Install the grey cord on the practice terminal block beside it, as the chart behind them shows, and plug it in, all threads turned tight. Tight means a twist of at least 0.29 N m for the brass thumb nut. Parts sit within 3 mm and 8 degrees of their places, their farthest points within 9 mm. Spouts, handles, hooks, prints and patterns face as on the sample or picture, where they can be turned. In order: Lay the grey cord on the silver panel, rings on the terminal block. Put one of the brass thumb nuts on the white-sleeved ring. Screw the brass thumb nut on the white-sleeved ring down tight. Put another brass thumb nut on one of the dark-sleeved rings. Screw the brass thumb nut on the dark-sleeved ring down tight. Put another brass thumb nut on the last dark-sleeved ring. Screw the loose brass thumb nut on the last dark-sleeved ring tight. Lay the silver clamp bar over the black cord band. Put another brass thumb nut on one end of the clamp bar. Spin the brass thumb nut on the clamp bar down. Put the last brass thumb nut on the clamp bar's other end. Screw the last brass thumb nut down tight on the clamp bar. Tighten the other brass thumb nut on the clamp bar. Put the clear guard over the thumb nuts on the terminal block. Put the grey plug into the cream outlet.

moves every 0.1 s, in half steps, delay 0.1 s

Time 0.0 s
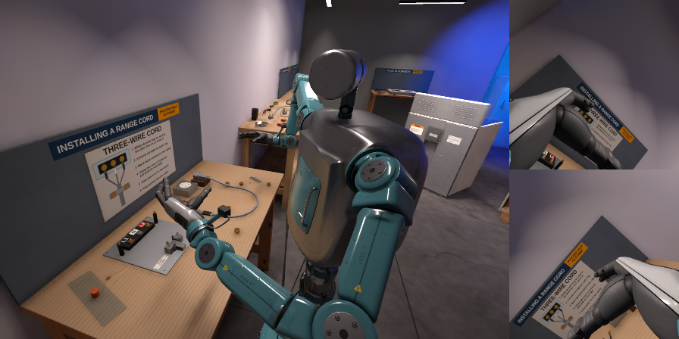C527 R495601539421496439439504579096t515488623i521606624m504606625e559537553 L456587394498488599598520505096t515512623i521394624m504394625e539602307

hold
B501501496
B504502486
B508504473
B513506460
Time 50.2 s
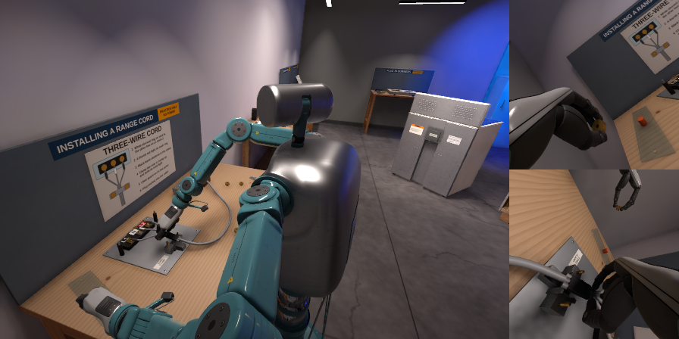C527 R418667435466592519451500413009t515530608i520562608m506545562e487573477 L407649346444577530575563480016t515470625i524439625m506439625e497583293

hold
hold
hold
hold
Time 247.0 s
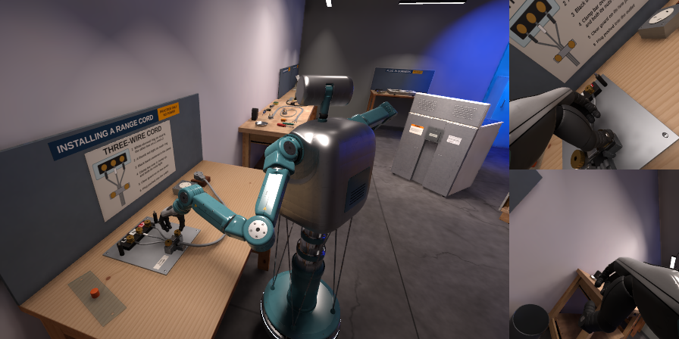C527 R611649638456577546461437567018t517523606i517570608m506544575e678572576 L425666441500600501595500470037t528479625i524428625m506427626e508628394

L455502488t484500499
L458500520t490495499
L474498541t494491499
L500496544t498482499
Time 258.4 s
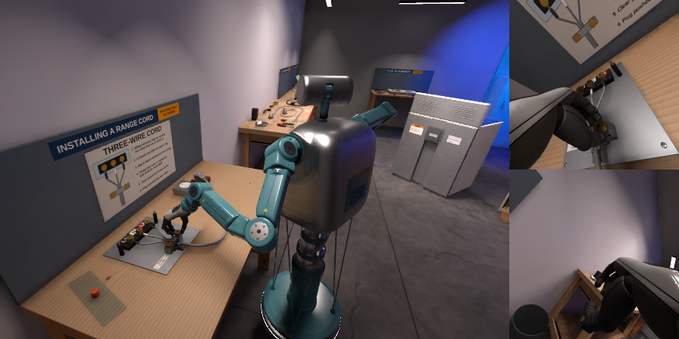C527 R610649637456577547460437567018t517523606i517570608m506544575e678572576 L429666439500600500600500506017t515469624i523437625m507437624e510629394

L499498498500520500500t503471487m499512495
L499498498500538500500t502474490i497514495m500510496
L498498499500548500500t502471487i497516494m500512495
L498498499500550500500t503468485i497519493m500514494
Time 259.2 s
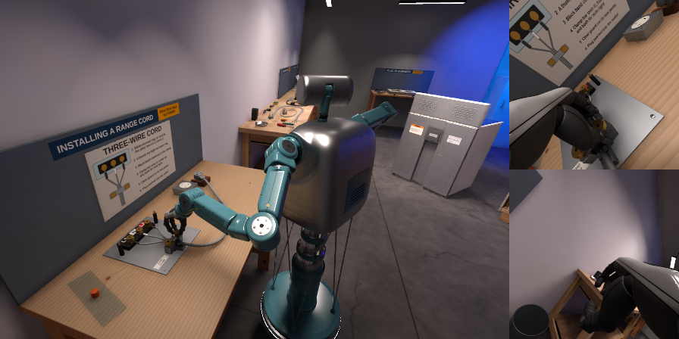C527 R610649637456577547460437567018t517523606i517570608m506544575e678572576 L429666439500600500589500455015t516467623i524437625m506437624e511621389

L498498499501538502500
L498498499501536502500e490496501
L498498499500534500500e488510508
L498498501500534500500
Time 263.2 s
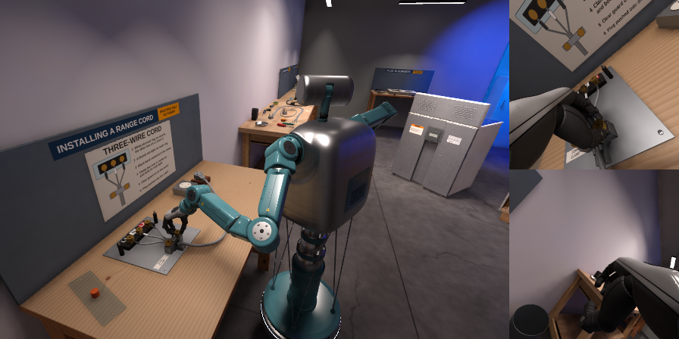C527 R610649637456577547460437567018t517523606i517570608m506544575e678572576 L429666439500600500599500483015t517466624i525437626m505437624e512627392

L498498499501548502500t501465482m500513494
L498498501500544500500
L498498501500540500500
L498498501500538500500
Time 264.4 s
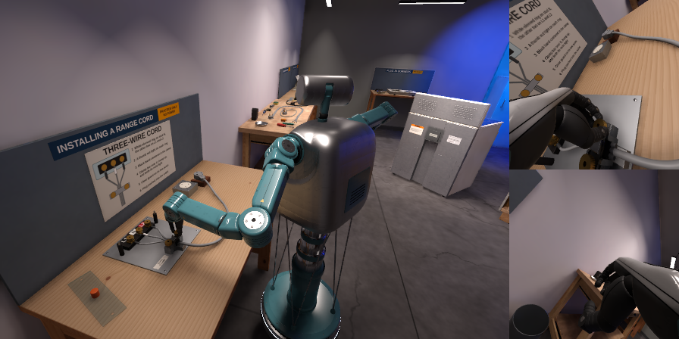C527 R610649637456577547460437567018t517523606i517570608m506544575e678572576 L428666439500600500557500418014t522466624i525437625m506439624e505616388

hold
Lt498474488i496516494m500508496
Lt497490497i499506499m500503499
L501498502500500500500t500501500i501500500m500499500
Lt500501500i501499500
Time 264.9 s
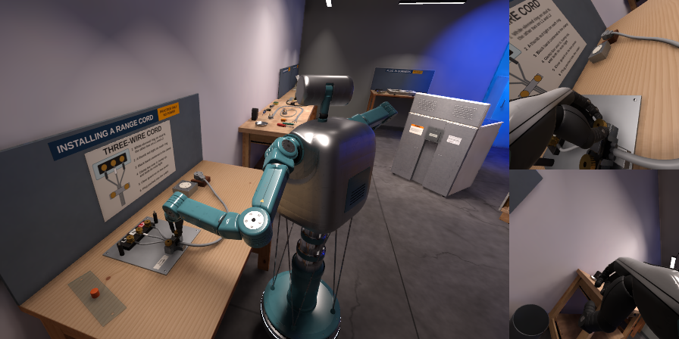C527 R610649637456577547460437567018t517523606i517570608m506544575e678572576 L428666439500600500557500418015t522467624i525436626m506438624e505616388

L502500499500498500500t499501500i500498500m500498500
Lt499501500i500497500m500497500
L500500500500492500500t498506500i500495500m500493501e501492496
L501498502499462498500t495510500i499494500m501490501e520508496
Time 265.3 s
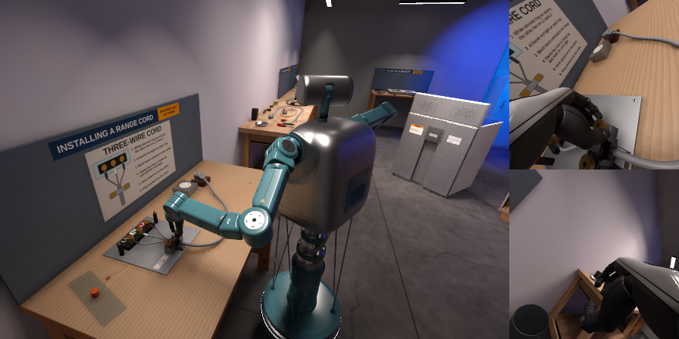C527 R610649637456577547460437567018t517523606i517570608m506544575e678572576 L429666439500600500558500419020t522470624i526433626m506435624e505616388

L502498501499430498500t495508500i499496500m501493501e536538508
L502498501500414500500t496504500m501498500
L501500502501410502500t497501500i499500499m500501500
L498500501500410500500t498500500
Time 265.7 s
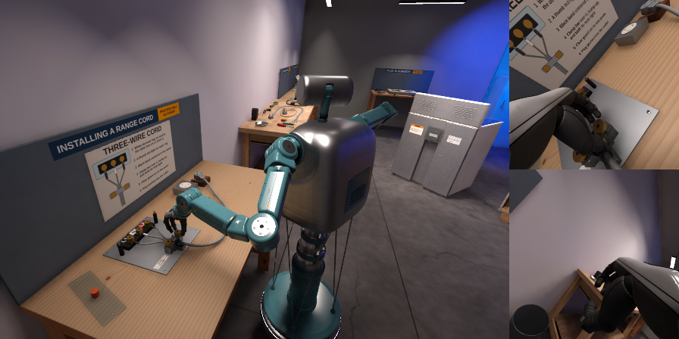C527 R610649637456577547460437567018t517523606i517570608m506544575e678572576 L429666439500600500590500456035t517478624i525428626m507428625e511622389

L498500501500416500500i499500500
L498500501501444502500
L500500500501476502500t500498500i500501500m500502500
Lt500496500i500505500m500504500
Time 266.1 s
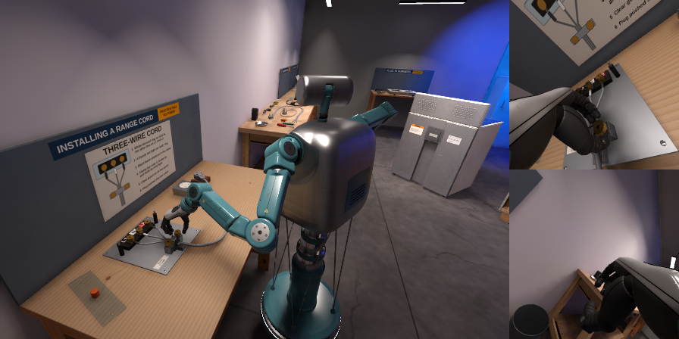C527 R610649637456577547460437567018t517523606i517570608m506544575e678572576 L429666439500600501600500503035t515478624i524429625m506429625e511630395

L499500498499498498500t500496500m500504500
Lt500496500i500504500m500504500
L500500500500498500500t500497500i500505500m500504500
Lt499497500i500505500m500499500
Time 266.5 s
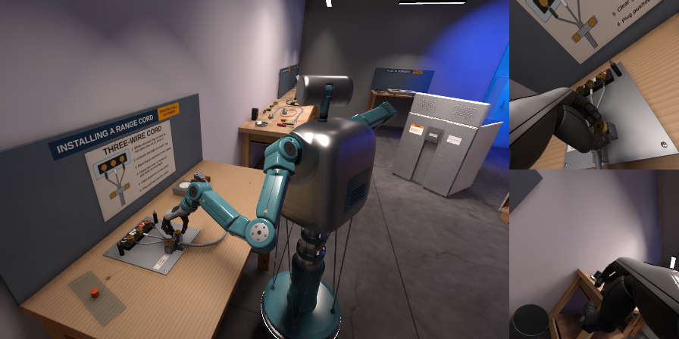C527 R610649637456577547460437567018t517523606i517570608m506544575e678572576 L429666439500600500600500505025t516473624i524434625m506433625e510631395

Lt499497500i500505500m500499500
Lt500496500i500500499
Lt500496500
Lt501494499i499506499m500504499
L500500500500502500500t502479493i498514497m499511496
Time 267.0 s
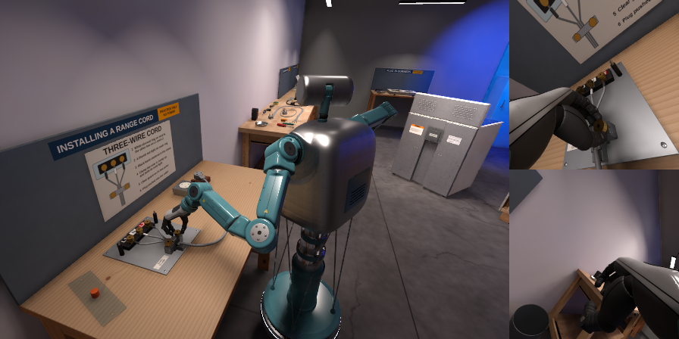C527 R610649637456577547460437567018t517523606i517570608m506544575e678572576 L429666439500600501600500506022t515470624i524435625m506432625e510631395

Lt503473489i497517495m499515494
L499500498498502501500
L499500498498518501500t503471487i497517493m500516493
L499500498500538500500t503468485i497520492
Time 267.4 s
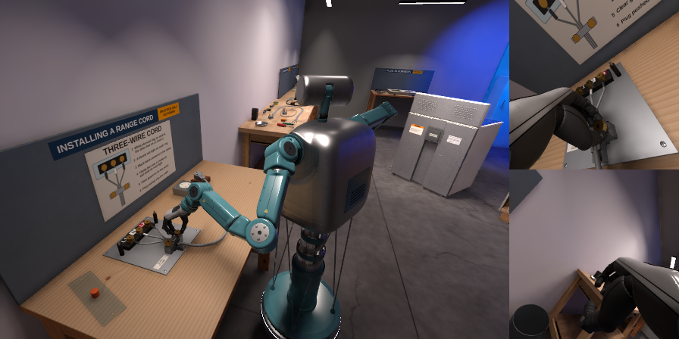C527 R610649637456577547460437567018t517523606i517570608m506544575e678572576 L429666439500600500600500503016t516468624i523437626m506437624e510631395

L499500496500548500500t504464482i497522491m500513494
L499500498500548500500t503467484i497521491m499510495
L500500500500548500500t501474489i498518493m499507497
L499500502500548500500t499471487i497521492m499508497
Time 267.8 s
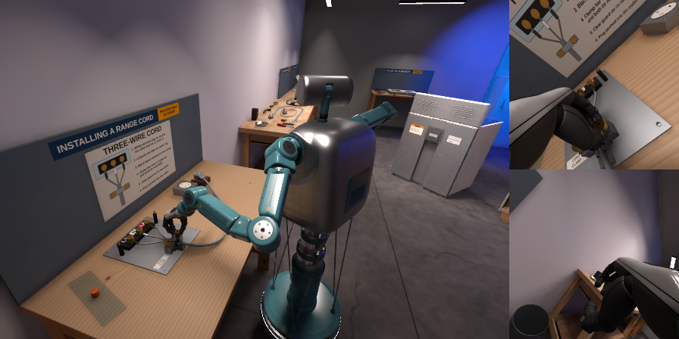C527 R610649637456577547460437567018t517523606i517570608m506544575e678572576 L429666439500600500596500470015t519467623i523436626m506439623e512626391

L499500502500544500500t499468484i497524491m500509496
L501500502500542500500t497466483i497524490
L501498502500538500500i498525490
L501498504500536500500t494467483
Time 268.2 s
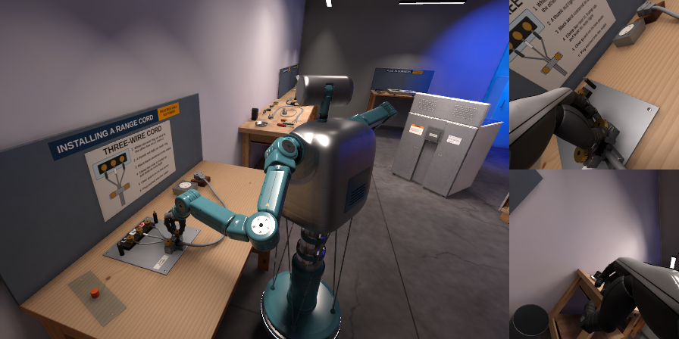C527 R610649637456577547460437567018t517523606i517570608m506544575e678572576 L428666438499600500582501443013t523466623i522435626m505441623e511620388

L501498504499536498500t493467483
L501498504499536498500
L501498504500536500500
L502498506500534500500t490468484i494524490
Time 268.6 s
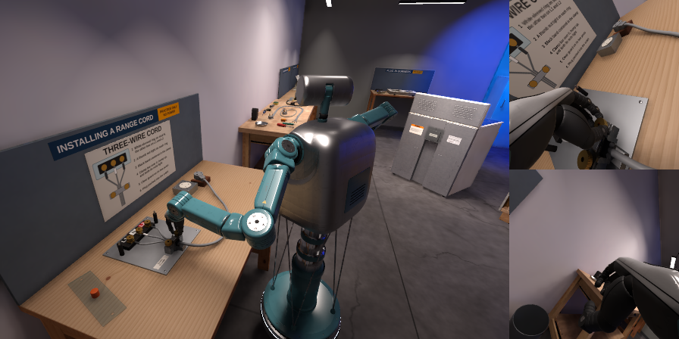C527 R610649637456577547460437567018t517523606i517570608m506544575e678572576 L428666438500600500566500425011t524465622i526436626m505442622e507617388

L504498505499522498500
L504498505499510498500t488469484m501505498
hold
Lt487469484
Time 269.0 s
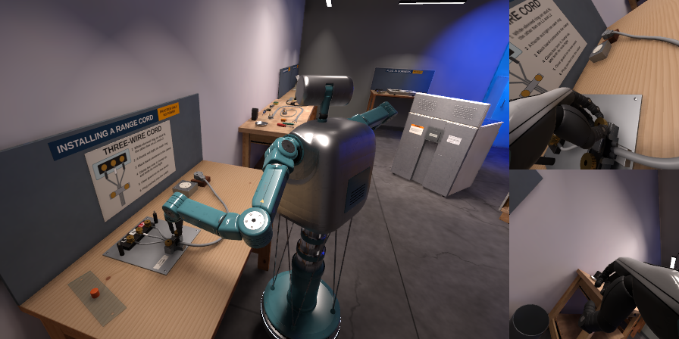C527 R610649637456577547460437567018t517523606i517570608m506544575e678572576 L428666438499600500557501418010t525465622i527436626m505443622e505616388

L504498505t492475489i494518493m501503498
Lt495492497i498506498m500501499
L504498505499500498500t500501500i501500500m500499500
Li501499500m500498500
L503498503501498498500t499502500i501498500m500497500
Lt498502500i500498500m500496500
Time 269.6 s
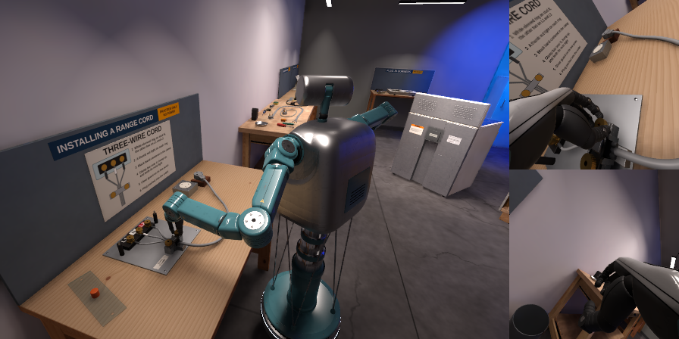C527 R610649637456577547460437567018t517523606i517570608m506544575e678572576 L428666438499600500557500418013t526467623i528435626m504443622e505616388

L503496503500498500500t497506500i500495499m500492501
L503488503t493510501i498494499m501487502
L502478499499496498500t492508502i497496500m501486503
L498478494499484498500m502494501
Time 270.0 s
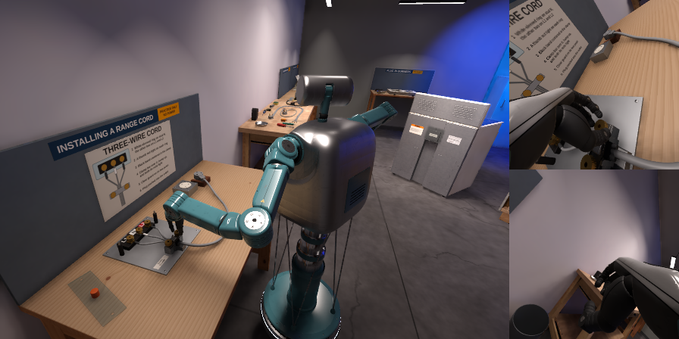C527 R610649637456577547460437567018t517523606i517570608m506544575e678572576 L429665439499600500558501419026t523473623i527430625m505434623e506616388

L497484488500468500500t496502501m501499501
L497492484500454500500i499500500m501502500e526526505
L494498479500444500500e528536511
L494500479500440500500t499500500
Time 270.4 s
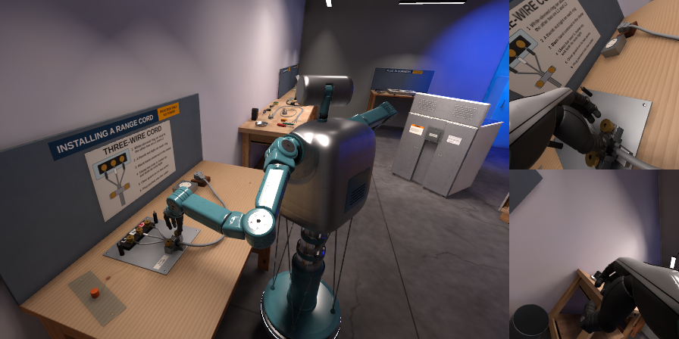C527 R610649637456577547460437567018t517523606i517570608m506544575e678572576 L428661437500600500574500432035t516478625i525428626m506428625e509618388

L494500479500440500500
L494500479500440500500
L494502479500440500500
L494502479500440500500
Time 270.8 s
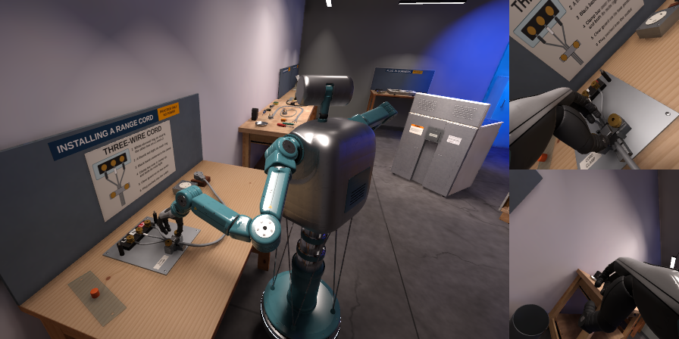C527 R610649637456577547460437567018t517523606i517570608m506544575e678572576 L427661432500600500595500470035t515478625i524428626m507429625e513623390

L494502479500440500500
L494500479500440500500
L494502481500442500500
L496506485498452501500
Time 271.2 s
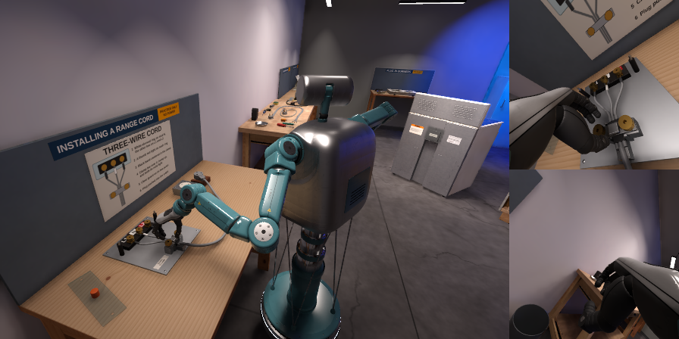C527 R610649637456577547460437567018t517523606i517570608m506544575e678572576 L425662428500600501599500514035t515478625i524428626m507429625e511629394

L495512489498466501500
L498520494499482498500
L499522498t500496500i500503500m500502500
L501514498500498500500t500494500i500506500m500505500
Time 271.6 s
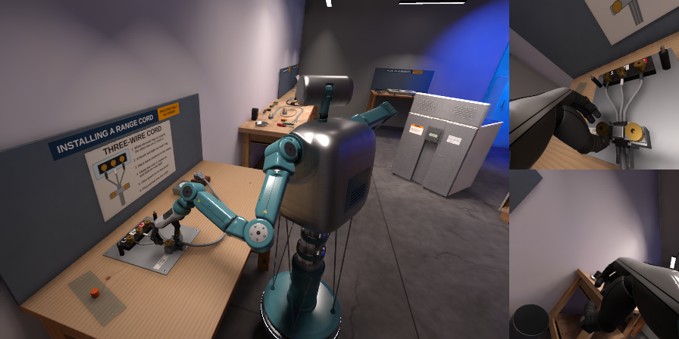C527 R610649637456577547460437567018t517523606i517570608m506544575e678572576 L424664425500600500592500539035t515478625i524428626m507429625e509632397

Lt500494500
L500500500500498500500t500494500i500506500m500505500
L500500500500498500500t500495500i500506500m500505500
Lt500495500i500506500m500505500
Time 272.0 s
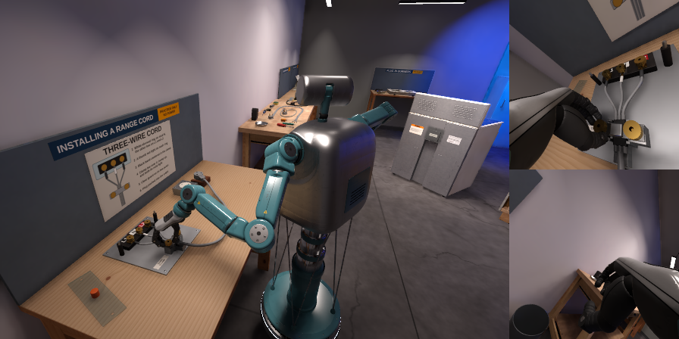C527 R610649637456577547460437567018t517523606i517570608m506544575e678572576 L425666425500600500591500541023t516471625i524434626m507434625e509632397

Lt500500499i499501499m500505500
Li499500499m500505500
Lt500490497i499507498m500503498
Lt502475492i498515496m499508495
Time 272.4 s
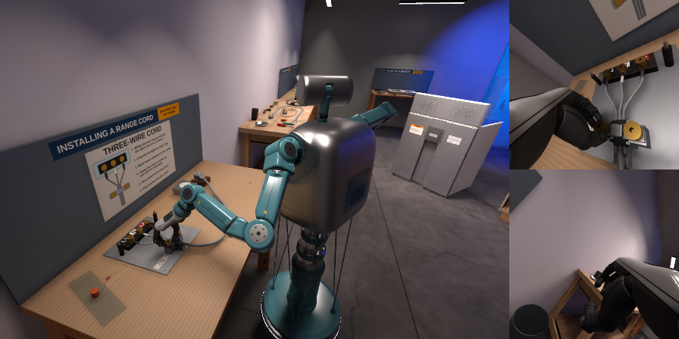C527 R610649637456577547460437567018t517523606i517570608m506544575e678572576 L424666425500600500591500541019t515471624i524435625m507439626e509633397

Lt503467487i497519494m499513493
Lt503470488i497517494m499512494
L500500500500502500500
L500500500500520500500i497517494e509486487
L499500498500538500500m500512495
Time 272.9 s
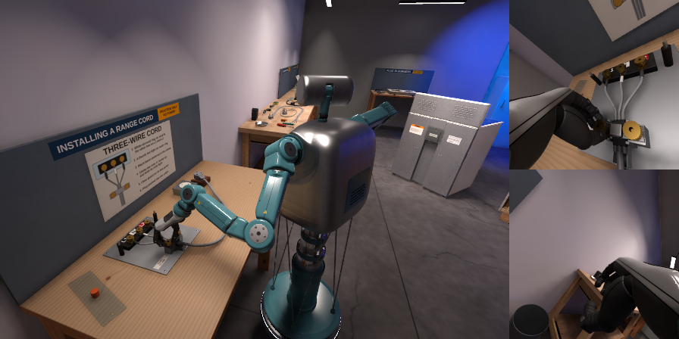C527 R610649637456577547460437567018t517523606i517570608m506544575e678572576 L425666425500600500591500540015t515468624i525437626m506439624e509633397

L499500498500548500500
L499500498500548500500t504468486i496519493m500514494
L499500498500548500500t505464483i495521492m499516492
L500500500500546500500t505463482m499517492
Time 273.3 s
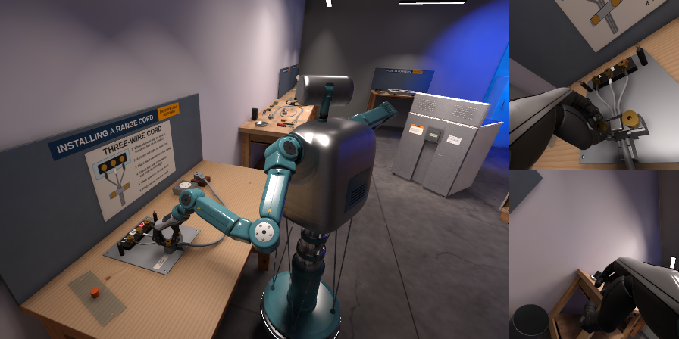C527 R610649637456577547460437567018t517523606i517570608m506544575e678572576 L425666425500600500599500511015t515468624i526437626m507439625e513628393

L500500500500544500500t506461480i495522491m499517491
L500500500500540500500i495523491
L500500500500536500500t505467485i495520492m498515492
L501500502500534500500t505468486i495519493m497515493
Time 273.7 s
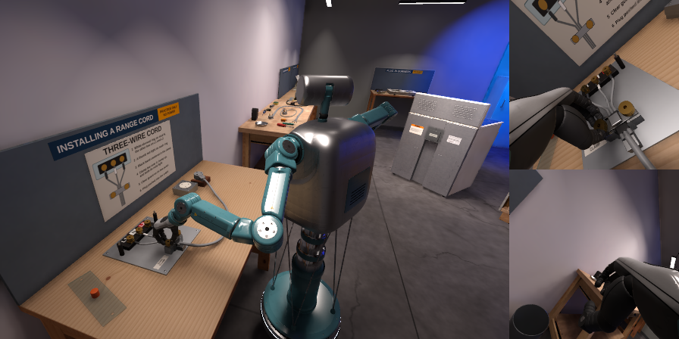C527 R610649637456577547460437567018t517523606i517570608m506544575e678572576 L424666424500600500598500479014t515467624i526437626m508438625e514623389

L500500500500534500500t505469486m498514493
L500500500499534498500t505472488i497518493m499512494
L500500500499534498500
L500500500500534500500
